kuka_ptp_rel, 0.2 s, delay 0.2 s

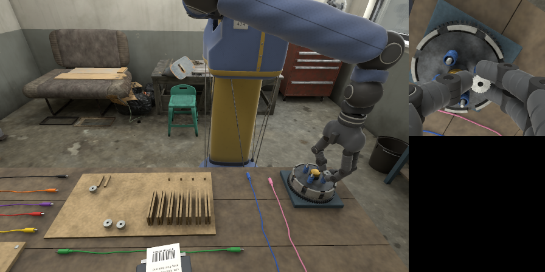R joints 97 1 -108 87 -72 7 150, 728 196 113, 1 0 -100, 89 45 1, 6, tips 0 -15 175, 15 8 175, -15 19 179. Torso joints 732. Base. Camera 1228 -191 579, -82 -1 -57, -2 100 1

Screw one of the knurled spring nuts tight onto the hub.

PTP_REL {A1 -0.04, A2 0.06, A3 0.12, A4 0.05, A5 0.09, A6 -0.11, A7 0.28}
GRIP(0.0)
